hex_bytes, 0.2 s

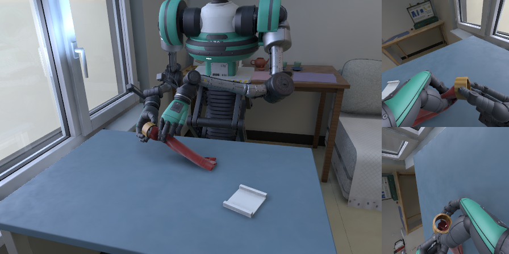R -157 383 902, 36 -5 -93, -51 82 -25, 45, tips 16 15 124, 24 76 126, 6 75 126, -10 43 56, -22 42 51. L -107 402 871, -32 94 9, 26 -1 97, 1, tips 14 -33 126, 24 -49 125, 7 -50 127, -10 -43 56, -22 -42 51. Base. Camera 478, -1 39 92, 100 3 0

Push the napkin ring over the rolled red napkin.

8098188087EC8097F8AED800800800800800800800800800800800800800800800800800800800800800FFF800800800800800800800800800800800800800800800800800800
